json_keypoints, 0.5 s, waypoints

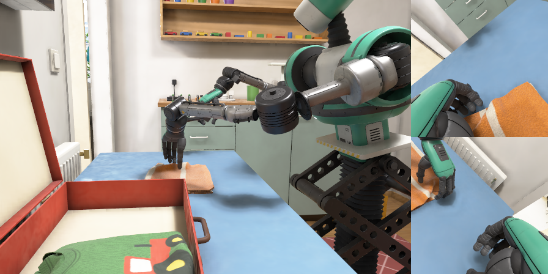R 442 -341 149, 0 1 -100, 98 18 0, 28, tips 15 25 124, 21 68 125, 4 69 125, -13 69 122, -27 71 109. L 575 -136 30, 0 1 -100, -4 100 1, 58, tips 15 -10 124, 21 -84 125, 4 -84 125, -12 -84 122, -28 -86 109. Base. Camera 630 948 304, -13 -98 -17, -99 13 1
{"right": {"points": [442.7, -342.2, 269.4, 418.6, -345.8, 149.5, 466.0, -337.2, 149.4], "thumb": [15.0, 25.2, 124.3], "index": [20.6, 68.0, 125.3], "middle": [4.2, 68.8, 125.2], "ring": [-12.5, 69.0, 121.8], "little": [-27.3, 70.5, 109.4]}, "left": {"points": [575.5, -136.5, 150.0, 573.4, -96.7, 30.3, 576.8, -175.0, 29.8], "thumb": [15.2, -10.4, 124.2], "index": [21.1, -83.7, 125.0], "middle": [3.7, -83.7, 125.2], "ring": [-12.4, -84.2, 121.7], "little": [-27.5, -85.6, 109.2]}, "base": [0.0, 0.0, 0.000]}

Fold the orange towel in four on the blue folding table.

{"right": {"points": [442.6, -342.3, 269.4, 418.6, -345.8, 149.5, 465.8, -337.3, 149.3], "thumb": [15.0, 24.7, 124.4], "index": [21.0, 67.5, 125.3], "middle": [4.2, 68.6, 125.2], "ring": [-12.7, 68.4, 121.7], "little": [-27.2, 70.6, 109.4]}, "left": {"points": [575.5, -132.8, 163.7, 573.4, -93.0, 44.0, 576.8, -171.2, 43.5], "thumb": [15.4, -9.8, 124.2], "index": [21.1, -83.8, 124.9], "middle": [3.7, -83.8, 125.1], "ring": [-12.4, -84.3, 121.6], "little": [-27.5, -85.7, 109.2]}, "base": [-0.1, -0.1, 0.000]}
